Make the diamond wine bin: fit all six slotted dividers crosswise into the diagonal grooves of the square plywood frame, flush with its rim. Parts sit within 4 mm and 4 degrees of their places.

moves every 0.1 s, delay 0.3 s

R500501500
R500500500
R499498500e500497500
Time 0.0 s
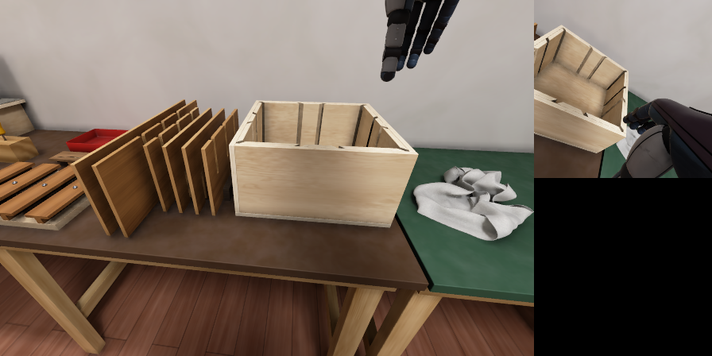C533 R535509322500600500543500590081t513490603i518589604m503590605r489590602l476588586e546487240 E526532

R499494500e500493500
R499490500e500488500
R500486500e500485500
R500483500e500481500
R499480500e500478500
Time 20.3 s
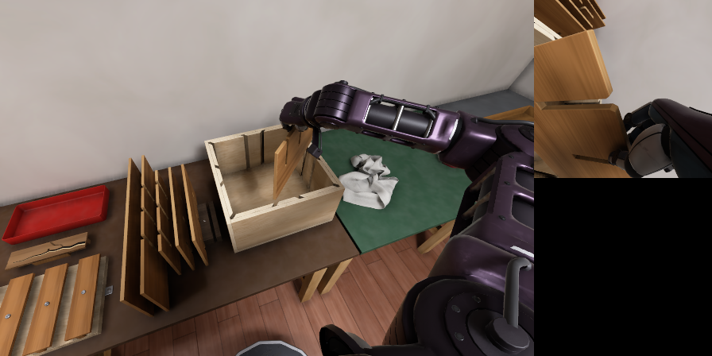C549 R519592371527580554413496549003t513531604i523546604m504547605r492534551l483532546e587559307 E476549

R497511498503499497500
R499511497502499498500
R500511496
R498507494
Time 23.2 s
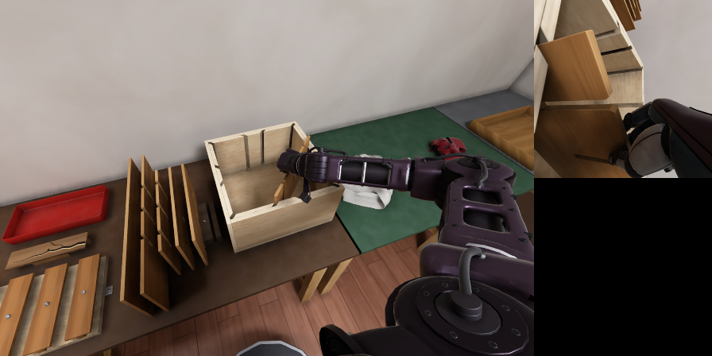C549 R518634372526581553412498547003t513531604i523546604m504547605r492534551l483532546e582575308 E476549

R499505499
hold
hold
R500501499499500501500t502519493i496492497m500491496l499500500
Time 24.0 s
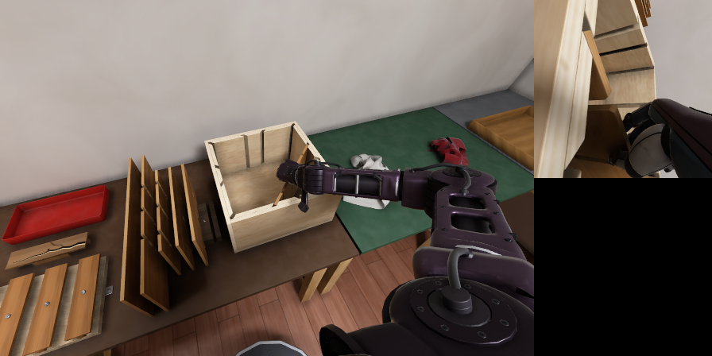C549 R518642372525581552412497547004t512531604i523546605m504548605r492534551l482532546e581580308 E476549

R499498499t500488500i499513500m501512500r500500502l500500502
R498487497t500492500i497509501m501508500r500499502l500500503
R495475494499499500500t500497500m501502500r500500502
R487466490499497500500r500500502l500501502
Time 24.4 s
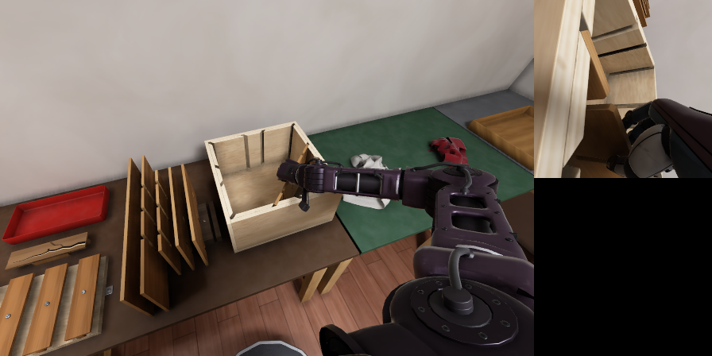C549 R518642372524583551412497547018t512524605i524553605m504555605r492534551l483532547e581579308 E476549

R477464486499495500500t500501500i499499500
R463474483499492500500r500500502
R452487481499490500500i499500500
R445497480498488499500
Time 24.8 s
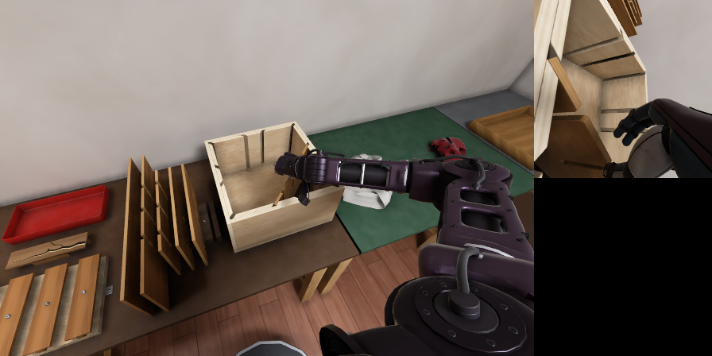C549 R515632369523583550411497545029t512518605i521560606m505559605r492533554l482532549e582575308 E476549

R444500480498487499500e469507518
R444500480499487500500e467505518
R444500480499487500500
R445501480499487500500
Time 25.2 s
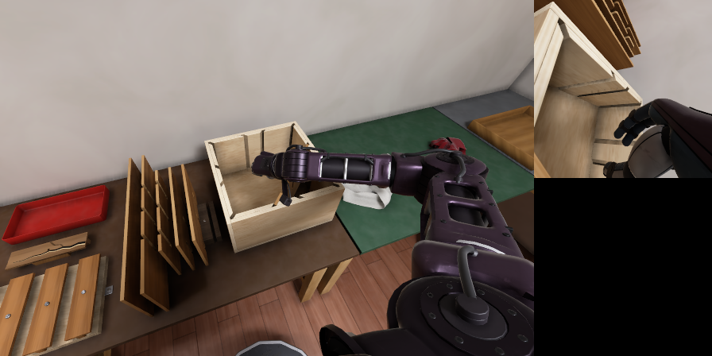C549 R497627362516584551405499532028t512519605i520560606m505559605r492533555l482533550e576576312 E476549

R445501480498487500500
R445501480498487500500
R444500479498487500500
R444500480499487500500
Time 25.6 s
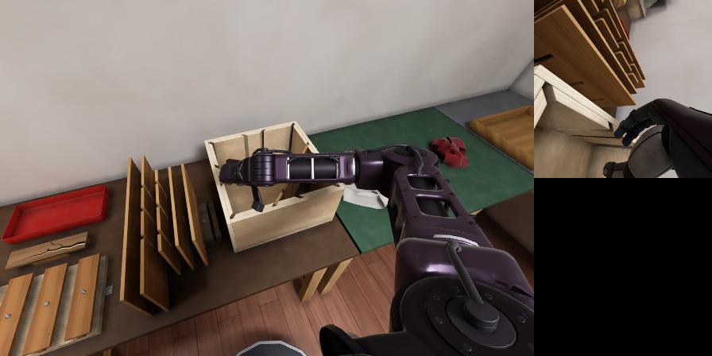C549 R478627355508585552401499517028t512519605i520560606m505559605r492533555l482533550e562578319 E476549

R445501480499487500500
R445501480499487500500
R445500480499487500500e452495502
R445500480499488500500e451494499
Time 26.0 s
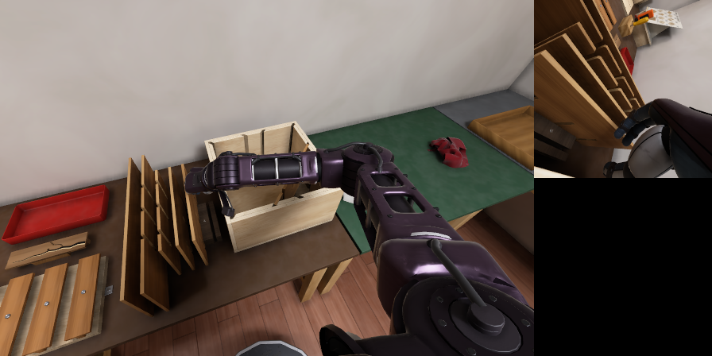C549 R454627346499586551400500498028t512519605i520560606m505559605r492533555l482533550e546580322 E476549

R445501480499488500500e450493496
R446503480498487500500
R451505483499488500500
R463510487499491500500
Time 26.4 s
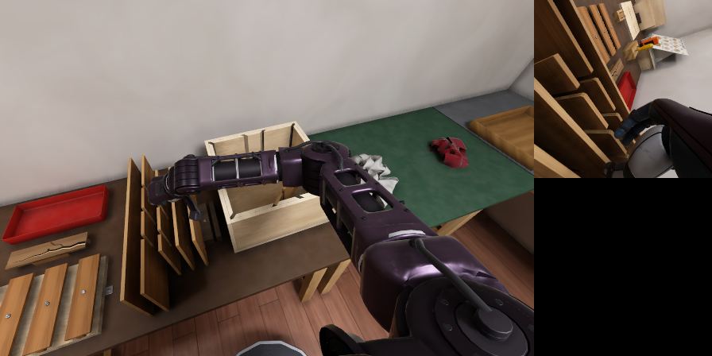C549 R432627338491587549402500481028t512519605i520560606m505559605r492533555l482533550e527579323 E476549

R477514491500495500500
R490511495
R496505498500499501500
hold
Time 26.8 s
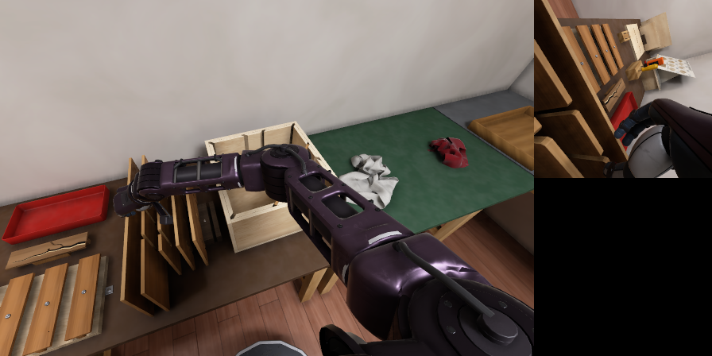C549 R416629332485588545405501468028t512519605i520560606m505559605r492533555l482533550e509578319 E476549

hold
hold
hold
hold
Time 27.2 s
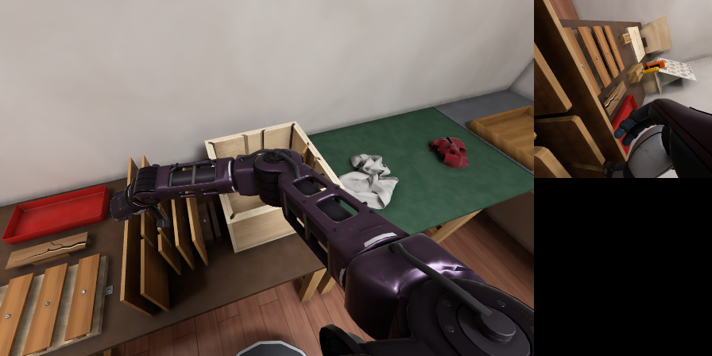C549 R413631331483588545406500466028t512519605i520560606m505559605r492533555l482533550e506579317 E476549

R501501500
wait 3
R499509503t500506500i500494500m501495500
R498517506501500500500
R498523506i500494500m500495500
R498522504t500505500i500494500m500494500
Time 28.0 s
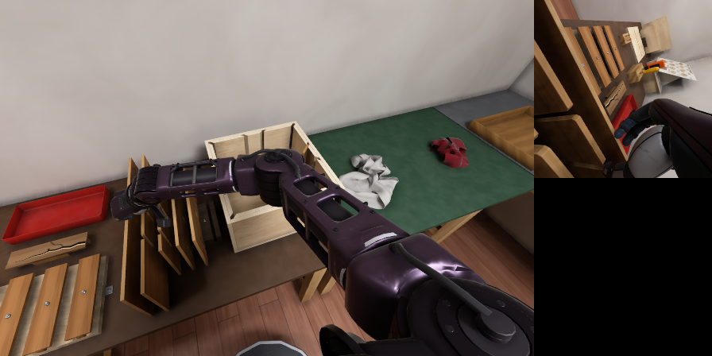C549 R413631331483588545406500466028t512519605i520560606m505559605r492533555l482533550e506579317 E476549

R498521503501500500500t500505500i500494500m500495500
R498517502t500505500i500494500m500494500
R499511501502500501500t500505500i500493500m500494500
R500505500t500505500i500493500m500494500
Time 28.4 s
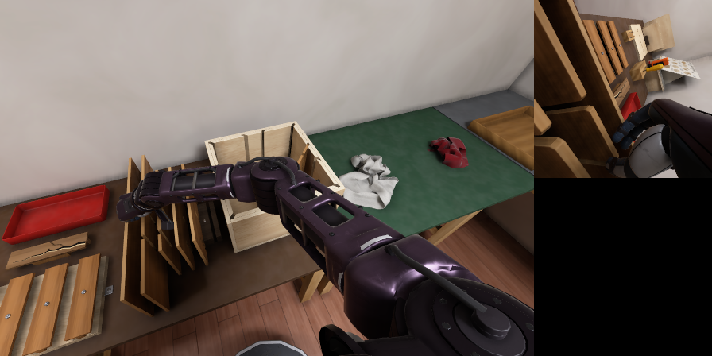C549 R412638334483587546406500466016t513525605i520554606m505554605r492533555l482533550e504583315 E476549

R501502500502500501500t500502499i500497499m500499499
Rt502517494i498492496m499494496r500501499l500500499
R500502500502500500500t504530485i496486493m499488493r500500498l500500498
R499501499502500501500t506538478i495481490m498484490r500500497
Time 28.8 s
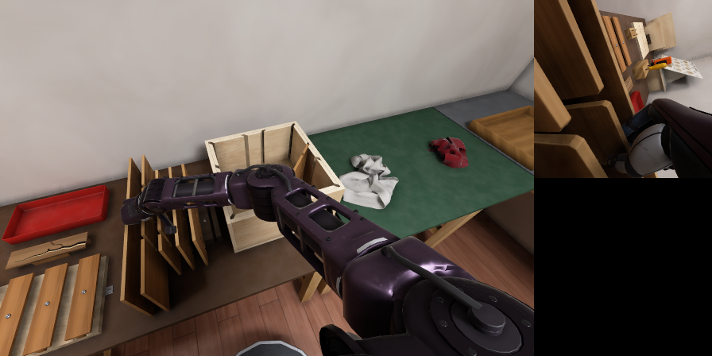C549 R412643335483586547406500466006t512528605i521547607m506547606r492533555l482533550e503585313 E476549

Rt505536479m498484490l501500498
R500501499i496480490m497483490r500500498l501500498
Rm497483490r500500498
Rr500500498l500500498
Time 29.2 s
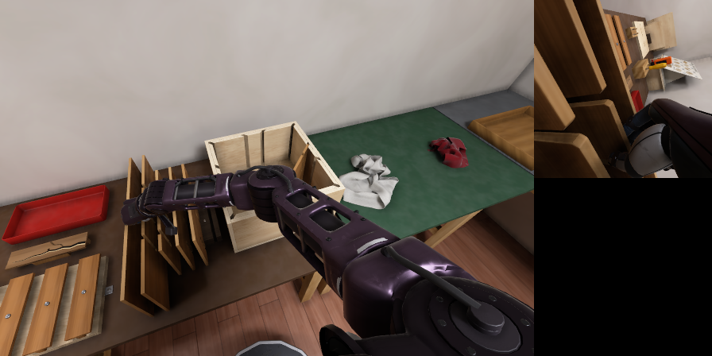C549 R412643335482585549406500466003t513531604i520546606m507546605r492534554l482533548e504586313 E476549

hold
Rt506535479r500500498l501499499
Rl501499500
hold
hold
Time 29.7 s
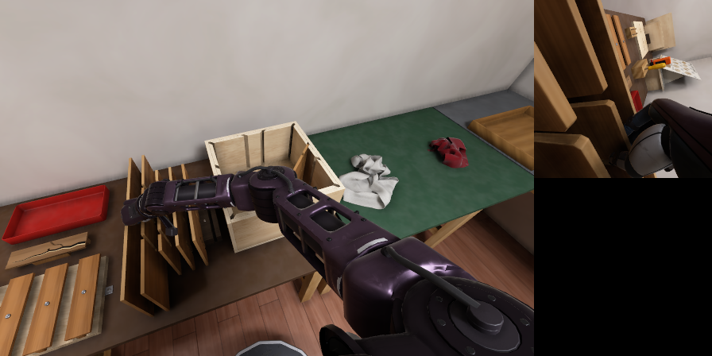C549 R412643335481585549406499466003t512531604i520546606m505547605r492533551l482533546e504586313 E476549

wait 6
R500489499
R500477499501500500500
R500462500
R500452500502500500500
R500445499e505470514
R500443499e504466513
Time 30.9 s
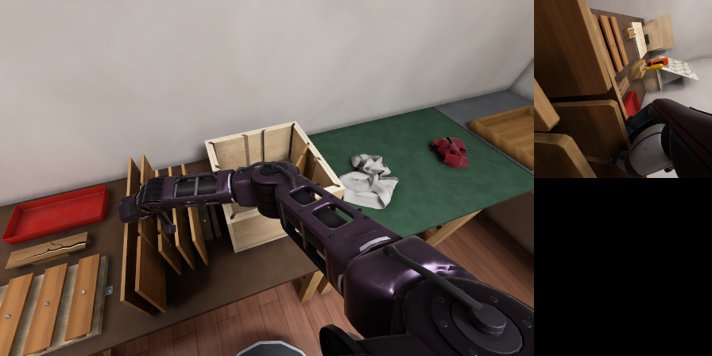C549 R412638334481585550406500466003t512531604i520546606m505547605r492533550l483532545e505584314 E476549

R500442499501500501500e503464512
R500441499
R502441500502500500500
R506443502502501500500
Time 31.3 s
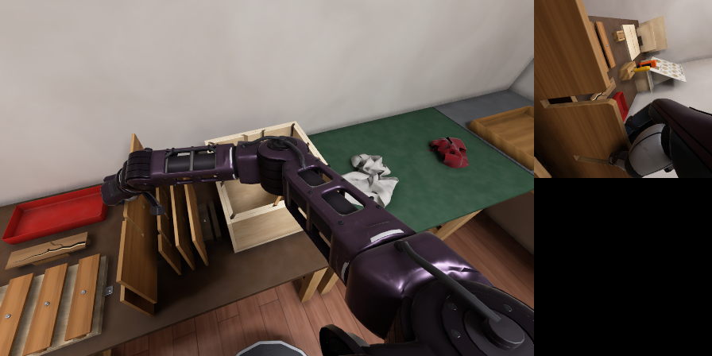C549 R412617335481584551406500466003t512531604i520547606m505547605r492533550l483532545e507574319 E476549

R518452509501504500500
R532463518501508501500
R543481525501511500500
R549493528501513500500
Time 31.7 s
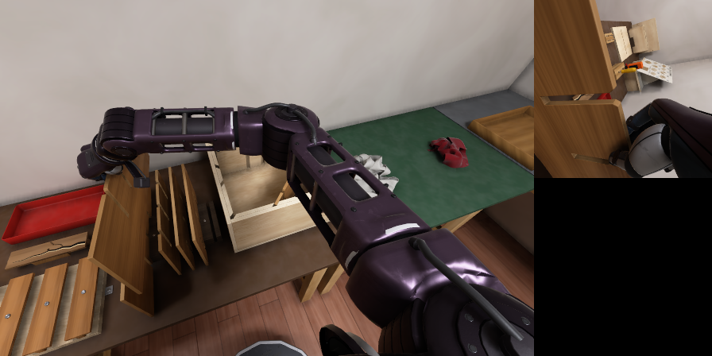C549 R414594335481583553406500466003t512531604i520547606m505547605r492533550l483532545e509561323 E476549

R550500528500513500500
R550501528500513500500e543499504
R550501528500513499500e541496502
R550502528500513499500
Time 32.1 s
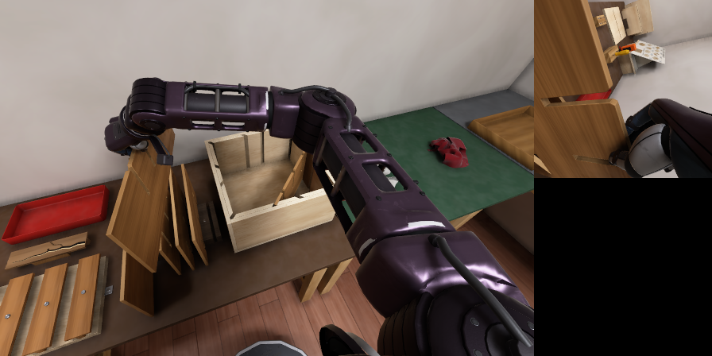C549 R430587346489582556402500481003t512531604i520546606m505547605r492533550l483532545e522556326 E476549

R550502528500513500500
R550501528500513500500
R550501528500513500500
R549501528500513499500
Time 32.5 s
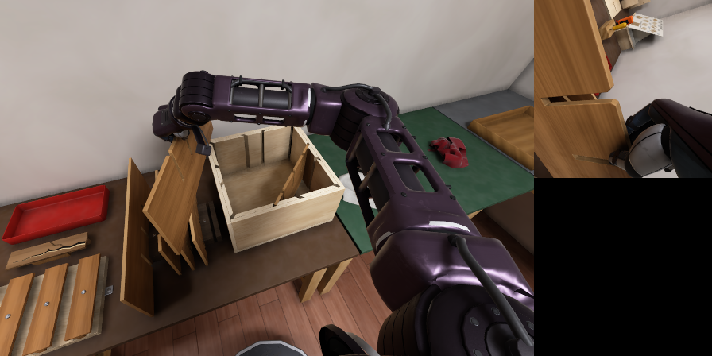C549 R450588357499583556400500498003t512531604i520547606m505547605r492533550l483532545e538556328 E476549

R550501529501513499500
R549501528501513499500e529496492
R549501527501513500500
R548501527500512500500
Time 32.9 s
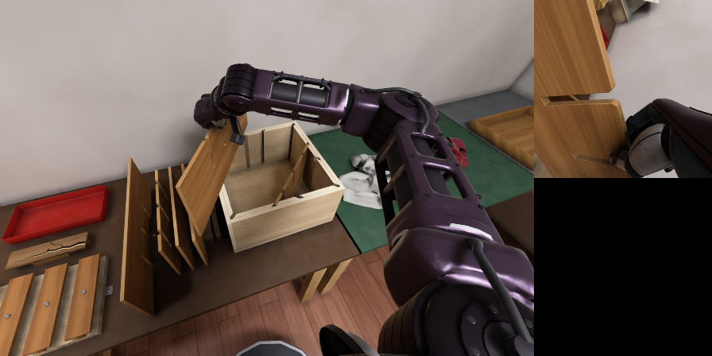C549 R470588369508583556401500516003t512531604i520547606m505547605r492533550l483532545e552557326 E476549

R542501524500511500500
R536500521500509500500
R527500515501507499500
R520500511501506499500
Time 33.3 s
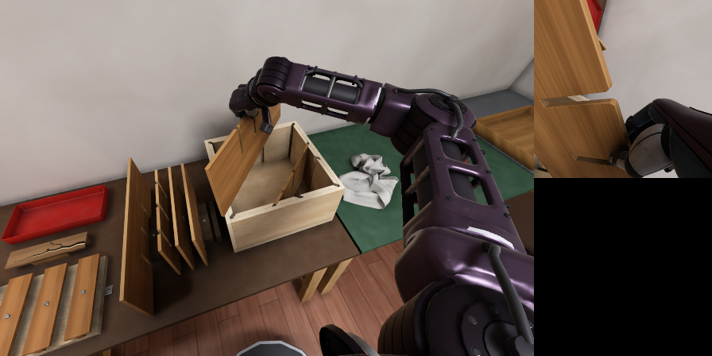C549 R490589381518583553405500532003t512531604i520547606m505547605r492533550l483532545e563556323 E476549

R510500505
hold
hold
hold
